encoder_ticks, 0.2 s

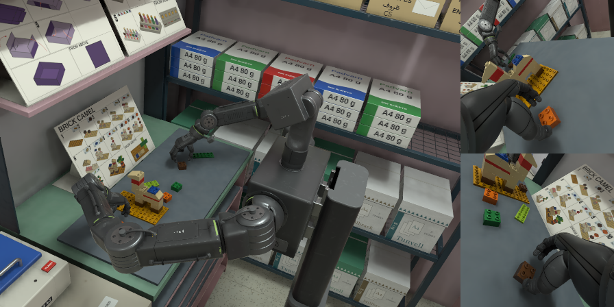R joints 91 70 -110 98 100 -35 -20, 524 -310 59, 0 0 -100, 76 65 0, 44, tips 12 11 104, 20 67 105, 5 68 105, -8 34 55, -18 33 50. L joints 74 33 -83 72 113 -71 -73, 545 102 58, 0 0 -100, 23 97 0, 44, tips 13 -11 104, 20 -68 105, 5 -68 105, -9 -34 55, -18 -32 50. Torso joints 741. Base. Camera -49 920 1024, 24 -80 -56, -92 -38 14
3085,2844,793,3167,3186,1648,1824,44,12,11,104,20,67,105,5,68,105,-8,34,55,-18,33,50,2893,2424,1106,2868,3336,1246,1221,44,13,-11,104,20,-68,105,5,-68,105,-9,-34,55,-18,-32,50,741,0,0,2048

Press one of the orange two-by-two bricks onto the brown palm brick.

3085,2843,793,3166,3187,1648,1823,44,12,11,104,20,68,105,5,68,105,-8,34,55,-18,33,49,2877,2409,1106,2840,3332,1252,1200,40,13,-14,104,20,-65,105,5,-66,105,-9,-35,54,-18,-32,50,741,0,0,2048
